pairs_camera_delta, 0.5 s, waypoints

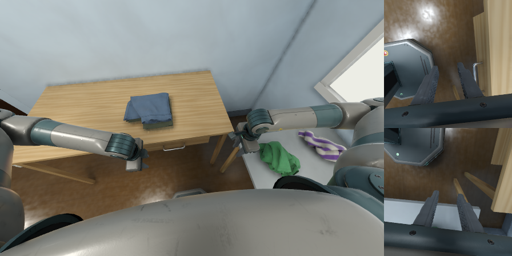R 234 116 665, 0 54 84, -12 -84 53, 41. L -235 170 651, -2 43 90, -12 -90 43, 43. Base. Head -9 57. Camera 1524, 0 -54 -84

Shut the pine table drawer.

R: position x=+0 y=+0 z=+0 | L: position x=-17 y=+5 z=-7 rotation rx=-2.0 ry=+0.2 rz=-0.2 | base forward=+0 left=+0 turn_left=+0.0
